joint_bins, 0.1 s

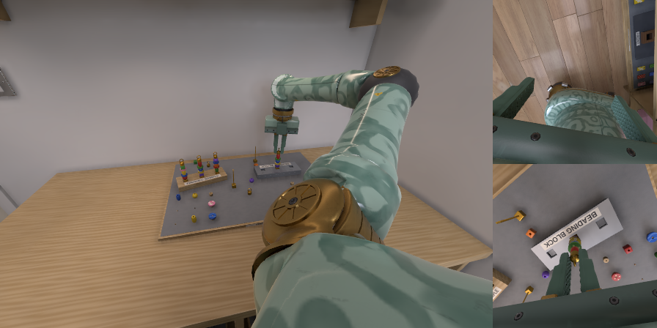R joints 63 123 -69 83 141 -96 73, 200 -716 965, 0 0 -100, -99 -14 0, 13. L joints 9 -1 -16 98 37 -116 55, 384 147 582, 0 0 -100, 0 -100 0, 110. Torso joints 230. Base. Head -74 32. Camera 139 -86 1286, 24 -82 -53, -96 -28 0

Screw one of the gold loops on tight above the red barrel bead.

127 129 128 128 129 129 131 0 128 128 128 128 128 128 128 255 128 128 128 128 128 128
